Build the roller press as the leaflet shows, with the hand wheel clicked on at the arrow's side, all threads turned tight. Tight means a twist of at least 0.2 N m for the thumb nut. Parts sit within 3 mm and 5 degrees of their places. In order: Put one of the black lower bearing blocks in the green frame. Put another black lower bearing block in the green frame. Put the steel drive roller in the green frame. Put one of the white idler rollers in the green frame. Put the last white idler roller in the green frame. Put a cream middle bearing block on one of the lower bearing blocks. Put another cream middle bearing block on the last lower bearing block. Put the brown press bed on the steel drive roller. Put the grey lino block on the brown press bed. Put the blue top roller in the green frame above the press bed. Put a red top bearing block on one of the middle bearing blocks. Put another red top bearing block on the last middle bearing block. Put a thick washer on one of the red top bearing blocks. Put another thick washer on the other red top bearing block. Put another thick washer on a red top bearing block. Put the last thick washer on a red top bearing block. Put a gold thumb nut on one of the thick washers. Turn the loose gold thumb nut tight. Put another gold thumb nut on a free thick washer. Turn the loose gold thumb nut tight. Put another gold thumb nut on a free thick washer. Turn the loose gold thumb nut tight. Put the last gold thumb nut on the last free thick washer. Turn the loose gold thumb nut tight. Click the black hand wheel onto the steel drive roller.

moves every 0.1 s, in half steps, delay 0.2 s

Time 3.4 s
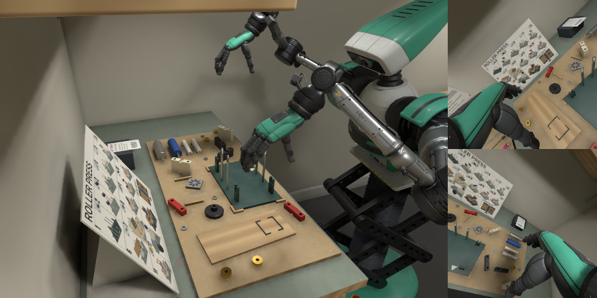C528 R511567519500600500402500483096t515488623i521606624m504606625r487607622l472604602e571563586 L527594407501600500598500519096t515512623i521394624m504394625r488393622l472396602e610590369

hold
B502496506
B506485521
B512473539
B516466551
B516466551
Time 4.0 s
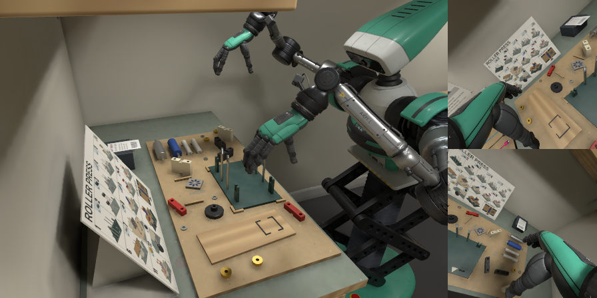C528 R509566515499600500402499479096t515488623i521606624m504606625r487607622l472604602e567563586 L529594405500600500597500523096t515512623i521394624m504394625r488393622l472396602e611590370

B512473541
B506485522
hold
R508494494
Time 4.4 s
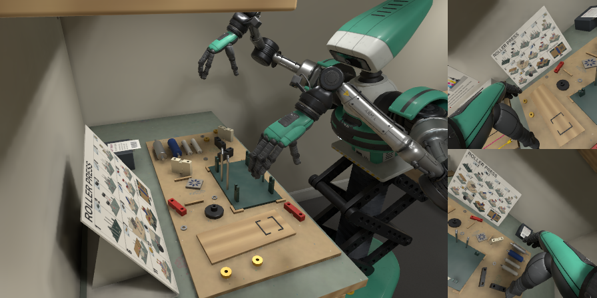C528 R497567509500600499406500466096t515488623i521606624m504606625r487607622l472604602e547563586 L532594402501600500594499535096t515512623i521394624m504394625r488393622l472396602e619590377

L504498498
hold
hold
hold
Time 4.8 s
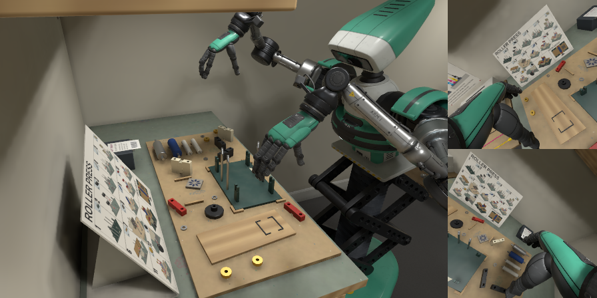C528 R498567508500600500406500466096t515488623i521606624m504606625r487607622l472604602e545563585 L533593401500600500594500535096t515512623i521394624m504394625r488393622l472396602e620590378

hold
hold
R502500499
R502504495497500497500
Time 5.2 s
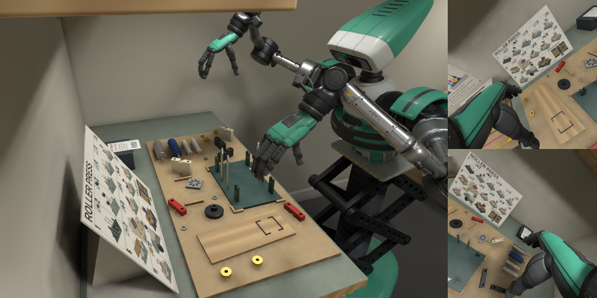C528 R497567508500600500406500466096t515488623i521606624m504606625r487607622l472604602e545563585 L533593401501600500594500535096t515512623i521394624m504394625r488393622l472396602e620590378

R506506484490498491500
R511508474482498488500
R516510465476498484500e500508504
R521512458471498478500e500508504
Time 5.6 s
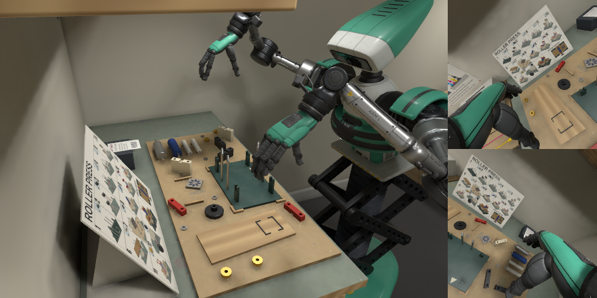C528 R498568506504600495406502465096t515488623i521606624m504606625r487607622l472604602e545563585 L533593402501600500594500535096t515512623i521394624m504394625r488393622l472396602e620590378

R527508451465500469500e499508503
R530504444458502463500e496512500
R535498439453504457500e498516505
R539488438448506450500e498516505
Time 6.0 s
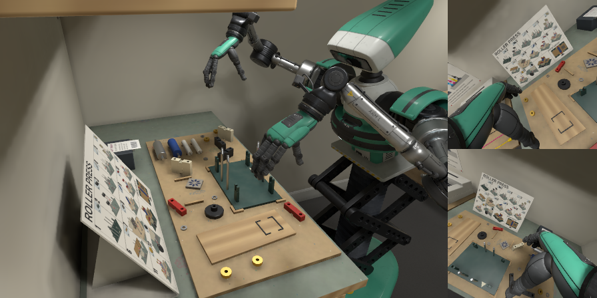C528 R503569497518596477407509464096t515488623i521606624m504606625r487607622l472604602e544565585 L533593401501600500594500535096t515512623i521394624m504394625r488393622l472396602e620590378

R541476437444508441500e496524506
R538462440441512432500e496524506
R527446447439514424500e495526504
R515434454439518413500e499522507
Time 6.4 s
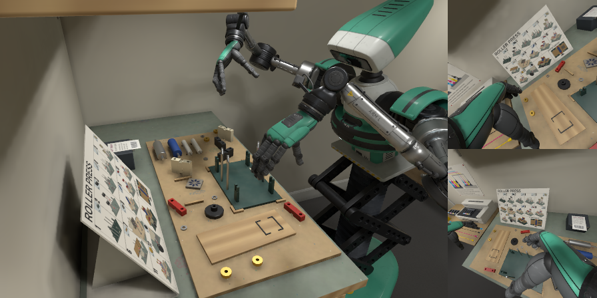C528 R512566483546570446412527461096t515488623i521606624m504606625r487607622l472604602e544569586 L533593402501600500594500535096t515512623i521394624m504394625r488393622l472396602e620590378

R499424466440520404500e499524507
R477414482438522396500e499528509
R449416498441524386500e499532509
R421422514441524377500e499532507
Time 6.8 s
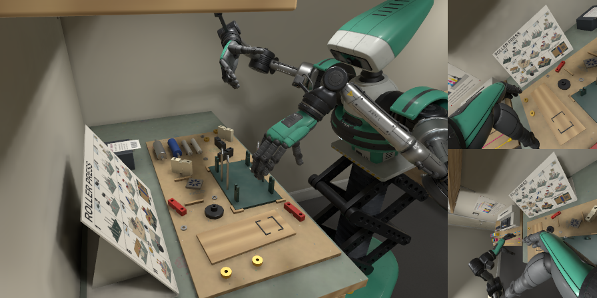C528 R516551473562507422433557452096t515488623i521606624m504606625r487607622l472604602e543573587 L533593401500600500594500535096t515512623i521394624m504394625r488393622l472396602e620590378

R397438529441522373500e501530508
R396452542444520368500e506522515
R417458550447516360500e519504529
R438480553449510354500e527494538
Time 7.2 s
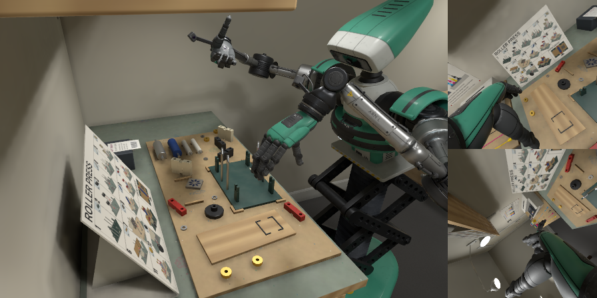C528 R500533474522435427481571432096t515488623i521606624m504606625r487607622l472604602e543579588 L533594401501600500594499535096t515512623i521394624m504394625r488393622l472396602e620590378

R449506554448506353500
R454546555450506352500
R465576550451506354500
R483600546451508355500
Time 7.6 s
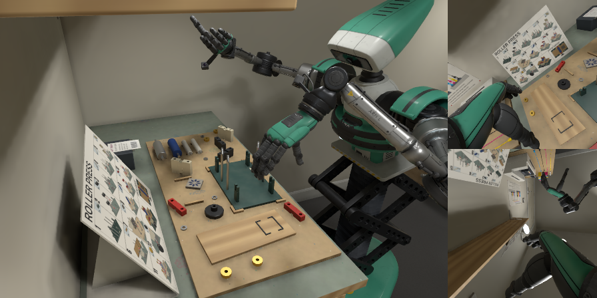C528 R480530488432439459535523409096t515488623i521606624m504606625r487607622l472604602e548579595 L533593401501600500594500535096t515512623i521394624m504394625r488393622l472396602e620590378

R505620542452512357500e532500534
R520626542455520365500e530498531
R507612553463534383500e522498521
R490592569474544404500
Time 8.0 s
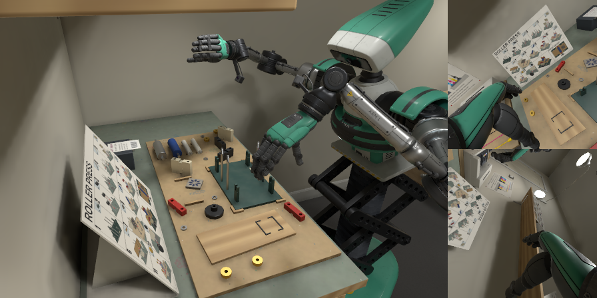C528 R476551497404508472523465409096t515488623i521606624m504606625r487607622l472604602e554578603 L533594401501600500594499535096t515512623i521394624m504394625r488393622l472396602e620590378

R486580575483546418500
R498572572486544426500
R513566566488542431500
R521558560490542437500
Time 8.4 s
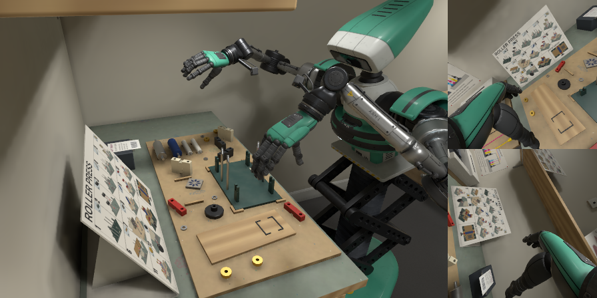C528 R477576512432572490459450424096t515488623i521606624m504606625r487607622l472604602e558579606 L533593401501600500594500535096t515512623i521394624m504394625r488393622l472396602e620590378

R527550554493538442500
R531542548494534450500
R533536542496530456500
R533528536500526463500
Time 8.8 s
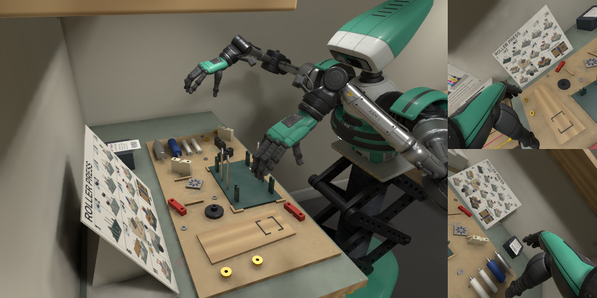C528 R483589525468595498422472444096t515488623i521606624m504606625r487607622l472604602e559579607 L533593401501600500594500535096t515512623i521394624m504394625r488393622l472396602e620590378

R530522529500522470500
R525516522501518476500
R518512516500514480500
R512506512499510487500
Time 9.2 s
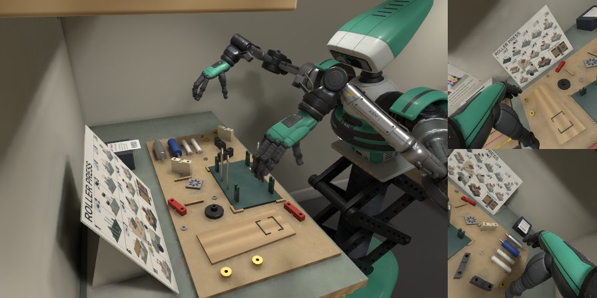C528 R490595531490599500410491458096t515488623i521606624m504606625r487607622l472604602e560579608 L533593401501600500594499535096t515512623i521394624m504394625r488393622l472396602e620590378

R507502506499504494500
hold
hold
hold
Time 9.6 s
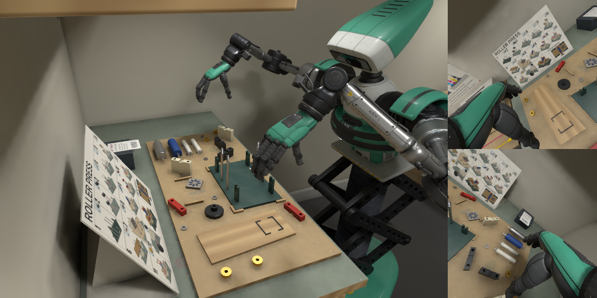C528 R493597534500600500406500465096t515488623i521606624m504606625r487607622l472604602e561579609 L533593401501600500594500535096t515512623i521394624m504394625r488393622l472396602e620590378

hold
Ri501500500r500495501
Rm501500500r500472499l501485506
Ri502500500m502500500r501440477l505454502
Ri502500500r502441452l507436478
Rr504465447l506452454
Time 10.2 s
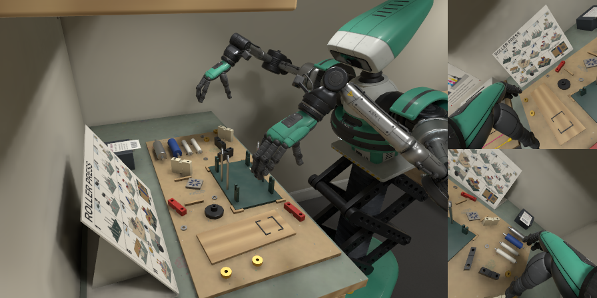C528 R493597534500600500406500465096t515488623i522606624m504606625r487598623l472602604e560579608 L533593401501600500594500535096t515512623i521394624m504394625r488393622l472396602e620590378

Rr503491466l504479458
Rr500500488l501499479
Rl500502494
R501510502497500497500t500504501i500493501m500496500r500500499l500501496
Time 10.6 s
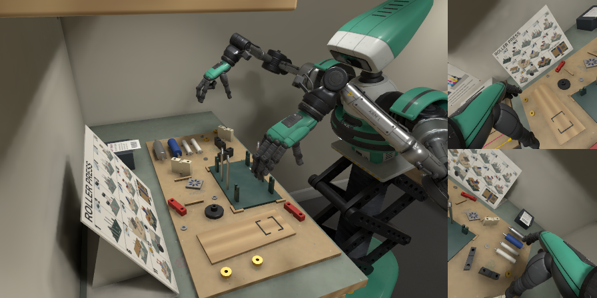C528 R493597534500600500406500465096t515488623i524605624m506606625r490540568l479538564e560579608 L533593401501600500594500535096t515512623i521394624m504394625r488393622l472396602e620590378

R504534500487498495500t500510501i500487501m500490500r500500499
R508566503474496489500t500511501i500486501m500488500
R510594504462492483500t500512500i500488500m500488500
R512614503455492480500t500512500i500489500m500488500
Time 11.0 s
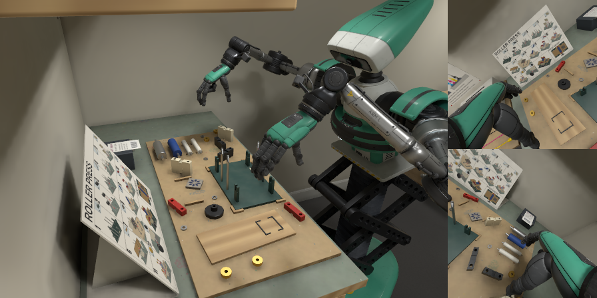C528 R493601534503600494407500464088t515494624i524595626m506600625r490540566l478539560e562580610 L533594401501600500594499535096t515512623i521394624m504394625r488393622l472396602e620590378

R514622503449492478500t500513500i500489500m500488500
R512614503452492479500t500514500i500489500m500488500
R508590503463494485500t500512500i500490500m500488500
R505558502476496490500t500509500i500495500m500495500
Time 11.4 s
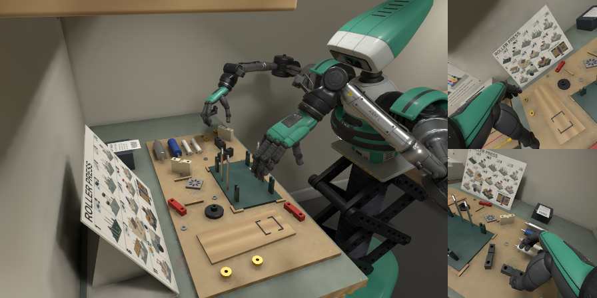C528 R497624533518592464409502458059t515509624i524581626m506585625r490540566l478539559e572586616 L533593402501600500594500535096t515512623i521394624m504394625r488393622l472396602e620590378

R503528501t500502500i500497500m500495500
Rt500502500m500497500
Rt500505499i500495499m500495499r500500499
Rt499500500i500499500m500499500r499500500
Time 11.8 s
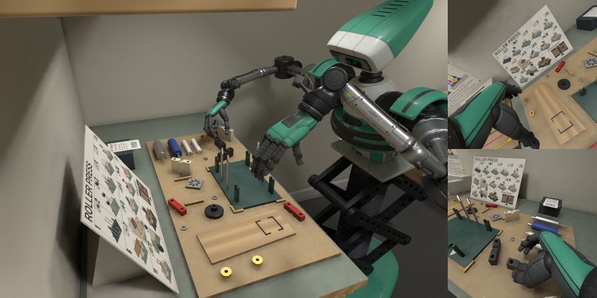C528 R498635533525584452411501455042t515519624i524574626m506576625r490540566l478539559e575587618 L533593401501600500594499535096t515512623i521394624m504394625r488393622l472396602e620590378

R501506502498502501500t500501500m501500500r499500500
R498522505r500500501
R498536505i500501500
R499538503
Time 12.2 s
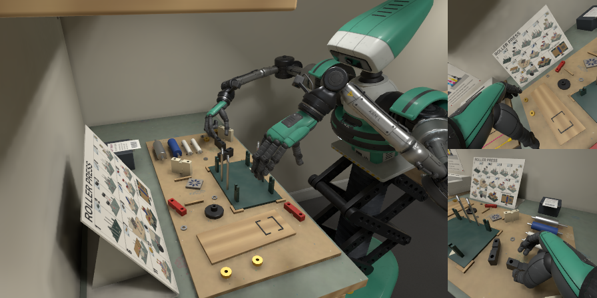C528 R498636533524584451410500456038t515520624i524572626m506574625r489540566l478539559e575587618 L533593401501600500594500535096t515512623i521394624m504394625r488393622l472396602e620590378

R500532500t500504500i500495500m500496500
R500520500m500495500
R500510500t500504500i500495500
Rt500504500i500494500m500495500
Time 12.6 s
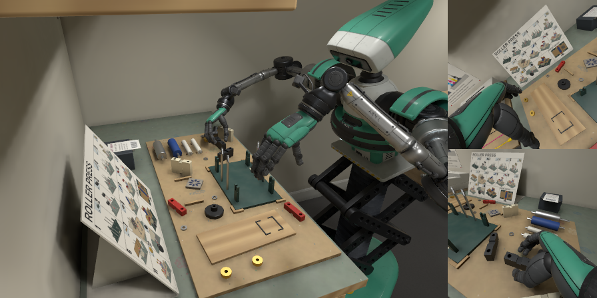C528 R497642534524584451410500456037t515521624i524572626m507573625r490540566l478539559e574588617 L533594401501600500594499535096t515512623i521394624m504394625r488393622l472396602e620590378

Rt500504500i500494500m500495500
Ri500494500m500495500
Rt500504500i500494500m500495500
Rt500504500i500494500m500495500
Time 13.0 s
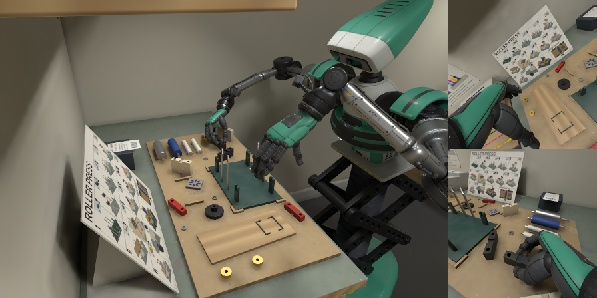C528 R497644534524584451410500456023t515527624i524564626m507566625r490540566l478539559e574588617 L533593401501600500594500535096t515512623i521394624m504394625r488393622l472396602e620590378

Rt500504500i500495500m500495500
Rt500499500i500499499m500495500
Rt500504499i499496499m499499499r500500499
Rt501514496i498492497m499495497r500500497l501500498
